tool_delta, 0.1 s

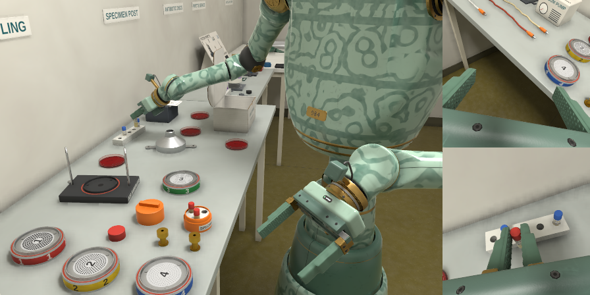R -327 422 1326, -77 57 29, 36 1 93, 14. L 98 386 484, -77 52 -36, -42 -1 91, 110. Base. Camera 523, 0 39 92, 100 1 0

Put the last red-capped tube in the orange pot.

R472455461518501488498 L500500500 B500500500
